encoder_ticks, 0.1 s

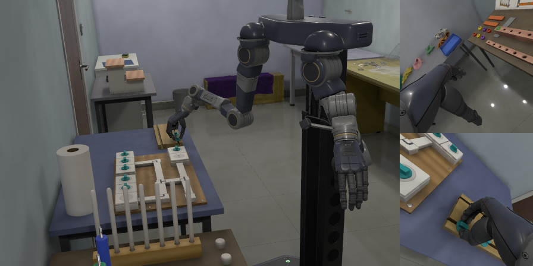R joints 74 20 1 79 32 -80 -61, 291 -591 44, 0 0 -100, 97 -26 0, 18, tips 15 30 124, 24 63 125, 6 63 125, -10 40 66, -21 39 60. L joints 105 27 -49 119 16 -99 16, 268 538 216, 0 0 -100, -50 -87 0, 96, tips 15 12 123, 21 -106 124, 4 -106 125, -13 -107 122, -28 -104 102. Torso joints 653. Base. Camera 1021 1361 772, -38 -87 -33, -91 42 -6
2895,2278,2063,2943,2412,1136,1351,18,15,30,124,24,63,125,6,63,125,-10,40,66,-21,39,60,3246,2360,1489,3407,2228,922,2227,96,15,12,123,21,-106,124,4,-106,125,-13,-107,122,-28,-104,102,653,0,0,2048

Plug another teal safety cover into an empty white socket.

2894,2278,2063,2941,2412,1136,1351,13,15,34,124,24,59,125,6,58,125,-10,40,66,-21,39,60,3246,2360,1489,3407,2228,922,2227,96,15,12,123,21,-106,124,4,-106,125,-13,-107,122,-28,-104,102,652,0,0,2048
